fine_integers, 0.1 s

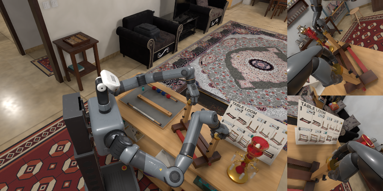R 663 -261 294, 0 1 -100, 96 -27 0, 33, tips 16 22 124, 26 72 125, 6 71 124, -13 40 59. L 655 58 296, 0 0 -100, -8 100 0, 34, tips 18 -22 124, 26 -73 125, 6 -71 125, -13 -41 59. Base. Camera 4 -766 1223, 25 70 -66, 95 -32 2
66292,-26140,29359,-25027,-18872,-155,3340,1613,2182,12368,2581,7206,12477,560,7139,12437,-1328,4039,5906,65541,5836,29550,-1180,31362,49,3363,1774,-2194,12388,2589,-7281,12466,560,-7132,12453,-1332,-4082,5882,0,0,0

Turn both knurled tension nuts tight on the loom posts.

66259,-26172,29363,-24439,-19652,-6,3486,1607,2087,12365,2582,7359,12472,560,7290,12432,-1328,4047,6023,65442,5822,29600,-2227,31309,54,3514,1767,-2095,12385,2588,-7422,12457,560,-7211,12446,-1330,-4060,5996,0,1,0
